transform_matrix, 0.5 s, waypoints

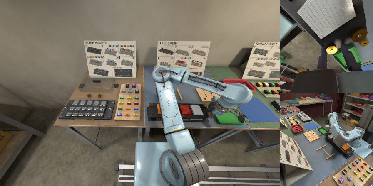R 290 -214 71, 1 1 -100, 92 -39 1, 35. Base. Camera 18 186 575, 66 1 -76, 2 -100 0
matrix: 0.388 0.922 0.008 0.290 0.922 -0.388 0.005 -0.214 0.008 0.005 -1.000 0.071; gripper: 0.035
base: 0.000 0.000 0.000

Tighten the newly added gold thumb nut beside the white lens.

matrix: -0.648 0.762 0.001 0.290 0.762 0.648 0.003 -0.229 0.002 0.003 -1.000 0.071
